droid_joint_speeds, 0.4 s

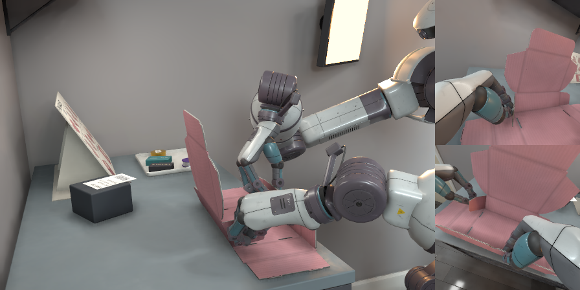R joints 102 18 -54 105 57 -102 73, 708 106 914, -31 24 -92, 95 4 -30, 0, tips 21 49 153, 28 65 153, 6 69 153. L joints 76 63 -33 102 85 -42 37, 821 305 910, 16 -70 -70, -99 -6 -16, 0, tips 21 -50 153, 30 -65 154, 6 -63 154. Torso joints 290. Base. Camera 1026 1145 1283, -18 -96 -22, -98 19 -5

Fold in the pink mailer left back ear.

[0.00, 0.00, 0.00, 0.00, 0.00, 0.00, 0.00, 1.00, 0.000, 0.000, 0.000, 0.000, 0.000, 0.000, 0.000, 0.000, 0.000, -0.18, -0.06, 0.03, 0.32, -0.63, 0.41, 0.32, 1.00, 0.008, -0.065, -0.027, -0.002, 0.043, -0.019, 0.002, 0.020, -0.010, 0.000, 0.000, 0.000, 0.000]
